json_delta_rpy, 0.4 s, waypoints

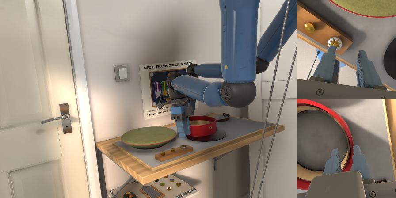R 592 -27 106, 3 18 -98, 99 -13 1, 24. L 384 181 81, -9 -5 -99, 44 -90 1, 38. Base. Camera -357 777 383, 85 -50 -15, -52 -85 -9

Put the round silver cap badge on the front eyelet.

{"right": {"position": {"x": 11.9, "y": 6.4, "z": -4.3}, "rotation": {"roll": 1.3, "pitch": 0.7, "yaw": -0.5}}, "left": {"position": {"x": -18.9, "y": 17.1, "z": -10.8}, "rotation": {"roll": -1.3, "pitch": 3.6, "yaw": -6.5}}, "base": {"forward": -0.1, "left": -0.2, "turn_left": 0.0}}
